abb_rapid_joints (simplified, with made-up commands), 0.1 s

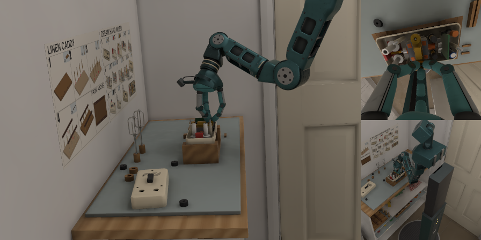R joints 31 17 100 41 -105 115, 455 -144 135, 0 0 -100, -65 -76 1, 8, tips 0 -11 152, 12 7 153, -12 7 153. Torso joints 839. Base. Camera 365 1368 527, 12 -96 -25, -99 -10 -8
MoveAbsJ [30.8,17.4,99.8,40.6,-104.8,114.9], v10, fine, tool0;
g_MoveTo 8.4;
Set_thumb [0.0,-10.9,151.9];
Set_index [11.5,6.7,153.0];
Set_middle [-11.6,6.7,152.9];
Set_torso [838.7];
Set_base [0.0,0.0,0.0];

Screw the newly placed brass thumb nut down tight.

MoveAbsJ [28.3,12.0,106.4,28.2,-89.3,139.5], v500, fine, tool0;
g_MoveTo 7.3;
Set_thumb [0.0,-11.5,152.9];
Set_index [10.4,5.8,152.2];
Set_middle [-10.5,6.7,152.6];
Set_base [-0.1,0.0,0.0];
